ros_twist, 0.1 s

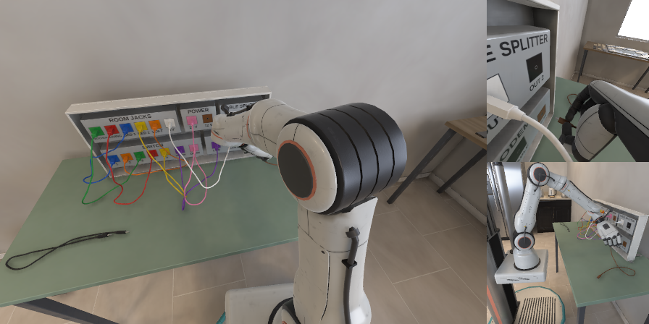R 665 34 94, 44 5 -90, 13 -99 1, 0, tips 26 52 154, 26 78 157, 9 65 88, -14 61 79, -32 60 72. Base. Camera 23 149 660, 71 -7 -70, -10 -100 0

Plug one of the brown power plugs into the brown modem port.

twist: {linear: {x: 0.085, y: 0.008, z: -0.024}, angular: {x: -0.03, y: 0.14, z: -0.04}}
gripper: {position: 0.000}
thumb: {thumb_x: 0.000, thumb_y: 0.000, thumb_z: 0.000}
index: {index_x: 0.000, index_y: 0.000, index_z: 0.000}
middle: {middle_x: 0.000, middle_y: 0.000, middle_z: 0.000}
ring: {ring_x: 0.000, ring_y: 0.000, ring_z: 0.000}
little: {little_x: 0.000, little_y: 0.000, little_z: 0.000}
cmd_vel: {linear: {x: 0.000, y: 0.000}, angular: {z: 0.00}}
